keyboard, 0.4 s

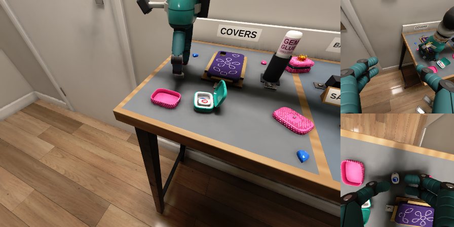R 22 165 321, 0 100 1, 16 0 99, 24, tips 0 -21 129, 12 20 130, -12 20 130. L -235 -56 307, 51 64 58, 75 -1 -66, 75, tips 0 46 146, 12 -45 147, -12 -45 147. Base. Head -6 45. Camera 192, 0 70 71, 100 0 0

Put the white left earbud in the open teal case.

R> a1 f12 s4 q3 x1 thumb 0 -2 0 index 0 0 1
